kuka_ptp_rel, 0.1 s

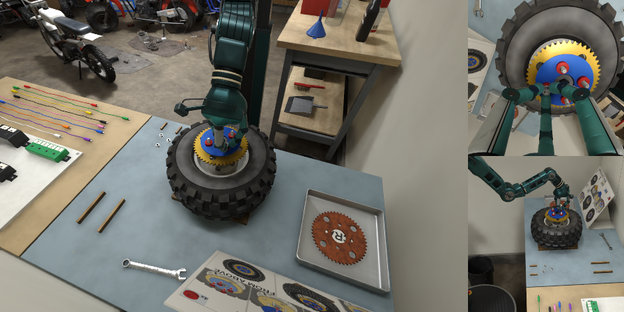R joints -11 29 83 -10 -72 -166, 595 78 219, 0 0 -100, -100 7 0, 11, tips 0 -13 153, 13 7 153, -13 7 154. Torso joints 835. Base. Camera 954 175 615, -63 -13 -77, -22 98 1

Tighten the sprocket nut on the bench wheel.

PTP_REL {A1 -0.68, A2 0.26, A3 -0.59, A4 -3.19, A5 -0.67, A6 4.77}
GRIP(0.0)
SET_thumb({thumb_x 0.0, thumb_y 9.4, thumb_z -4.5})
SET_index({index_x -10.3, index_y -7.2, index_z -6.6})
SET_middle({middle_x 11.0, middle_y -6.0, middle_z -6.9})
